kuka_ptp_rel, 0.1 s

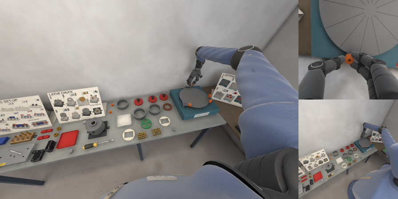R joints 92 42 -119 43 -71 22 -2, 920 -679 152, -1 3 -100, -11 99 3, 13, tips 0 -19 176, 15 17 178, -15 16 177. Torso joints 834. Base. Head -12 46. Camera 137 -26 847, 68 -14 -72, -21 -98 0

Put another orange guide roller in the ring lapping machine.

PTP_REL {A1 -0.31, A2 -0.03, A3 0.08, A4 -0.12, A5 0.23, A6 -0.03, A7 0.01}
GRIP(0.0)
